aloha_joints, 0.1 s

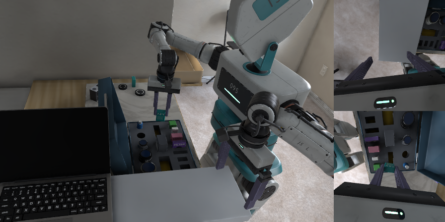R joints 102 50 -88 127 -78 94 13, 343 -181 1018, 0 -1 -100, 90 -43 0, 37. L joints 128 68 -96 113 116 -111 50, 350 320 1147, 0 0 -100, 0 -100 0, 128. Torso joints 383. Base. Camera 770 664 1749, -38 -70 -61, -91 40 10
[2.241, 1.181, -1.671, 1.981, 2.029, -1.938, 0.873, 1.00, 1.776, 0.879, -1.539, 2.220, -1.354, 1.648, 0.227, 0.29, 0.383, 0.000, 0.000, 0.000]

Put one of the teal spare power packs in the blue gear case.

[2.241, 1.182, -1.671, 1.981, 2.029, -1.937, 0.872, 1.00, 1.768, 0.708, -1.526, 2.192, -1.355, 1.623, 0.309, 0.21, 0.383, 0.000, 0.000, 0.000]
